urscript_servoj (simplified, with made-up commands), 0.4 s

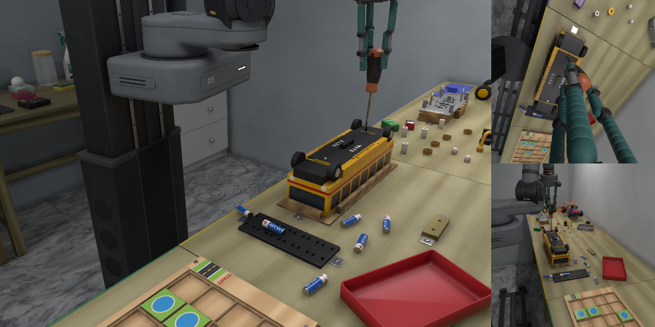R joints 4 -57 13 115 -12 53 -109, 414 263 281, 5 11 -99, 54 83 12, 37. Torso joints 819. Base. Camera 594 -700 461, -42 80 -42, 88 47 0
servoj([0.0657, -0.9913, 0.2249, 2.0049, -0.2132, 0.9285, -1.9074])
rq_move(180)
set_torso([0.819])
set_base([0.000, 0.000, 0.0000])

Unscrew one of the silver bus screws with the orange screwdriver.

servoj([0.0968, -0.9987, 0.2569, 1.9800, -0.1777, 0.9345, -2.1800])
rq_move(254)
set_base([0.000, 0.000, -0.0002])
